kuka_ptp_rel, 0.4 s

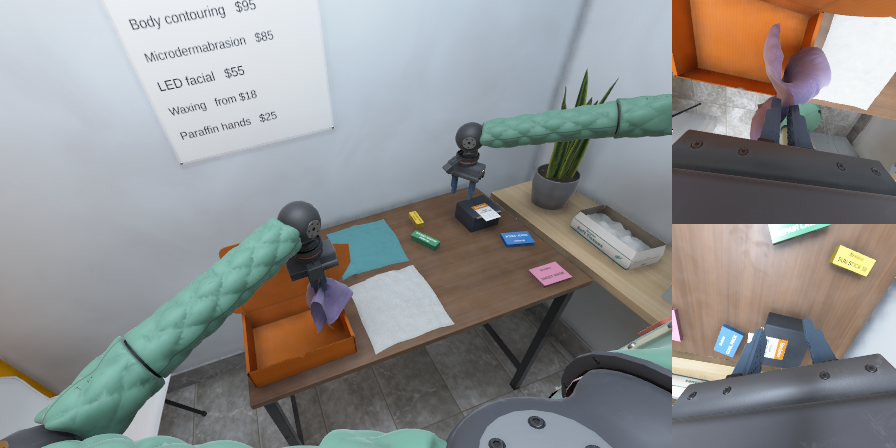R joints 82 52 -97 95 84 -78 -67, 815 -330 183, 0 0 -100, 93 37 0, 48. L joints 62 62 -69 127 78 -92 58, 603 268 251, -1 -5 -100, -8 -100 5, 10. Torso joints 810. Base. Camera 100 354 856, 74 -22 -64, -38 -92 -12

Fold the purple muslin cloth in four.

R: PTP_REL {A1 -0.01, A2 0.02, A3 -0.01, A4 0.05, A5 -0.03, A6 0.03, A7 0.03}
L: PTP_REL {A1 2.14, A2 -9.47, A3 -2.33, A4 2.31, A5 -2.32, A6 -5.28, A7 10.81}
L: GRIP(5.1)
